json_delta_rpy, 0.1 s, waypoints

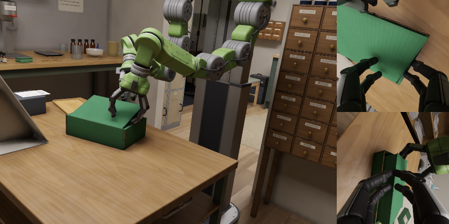R 556 -9 995, 51 55 -66, 60 33 73, 0, tips 18 -8 146, 18 7 147, -18 11 146, -18 -12 147. L 641 71 958, 16 -20 -97, -59 77 -26, 66, tips 18 42 146, 18 -40 146, -18 -33 146, -18 34 146. Base. Camera 1289 773 1277, -75 -60 -30, -64 76 9

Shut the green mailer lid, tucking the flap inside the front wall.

{"right": {"position": {"x": 21.7, "y": -11.6, "z": 13.5}, "rotation": {"roll": -14.4, "pitch": 5.6, "yaw": -7.4}, "thumb": {"thumb_x": 0.0, "thumb_y": 1.0, "thumb_z": -0.7}, "index": {"index_x": 0.0, "index_y": -0.5, "index_z": 0.0}, "middle": {"middle_x": 0.0, "middle_y": -2.1, "middle_z": 0.2}, "ring": {"ring_x": 0.0, "ring_y": 5.2, "ring_z": -0.4}}, "left": {"position": {"x": -0.8, "y": 1.0, "z": -8.9}, "rotation": {"roll": 0.6, "pitch": 0.3, "yaw": 0.1}, "grip": 0.41, "thumb": {"thumb_x": 0.2, "thumb_y": -0.8, "thumb_z": 0.4}, "index": {"index_x": 0.0, "index_y": 4.9, "index_z": 0.7}, "middle": {"middle_x": 0.0, "middle_y": 0.2, "middle_z": 0.1}, "ring": {"ring_x": 0.0, "ring_y": -0.2, "ring_z": 0.1}}, "base": {"forward": -0.2, "left": 0.4, "turn_left": 0.0}}
